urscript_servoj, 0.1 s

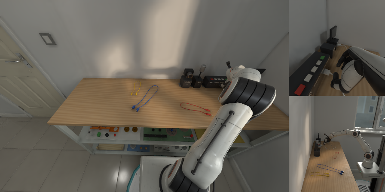R joints 38 36 75 -42 34 77, 700 -529 67, 47 -2 -88, -2 -100 1, 11, tips 24 43 155, 25 90 156, 9 61 105, -14 57 94, -30 55 85. Torso joints 365. Base. Camera 23 157 614, 71 2 -71, 3 -100 0
servoj([0.6592, 0.6246, 1.3152, -0.7285, 0.5897, 1.3510])
rq_move(234)
set_thumb([0.024, 0.043, 0.155])
set_index([0.025, 0.090, 0.156])
set_middle([0.009, 0.061, 0.105])
set_ring([-0.014, 0.057, 0.094])
set_little([-0.030, 0.055, 0.085])
set_torso([0.365])
set_base([0.000, 0.000, 0.0000])

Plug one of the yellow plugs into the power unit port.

servoj([0.6656, 0.5567, 1.4218, -0.6083, 0.4893, 1.2299])
rq_move(233)
set_index([0.025, 0.089, 0.156])
set_middle([0.009, 0.062, 0.106])
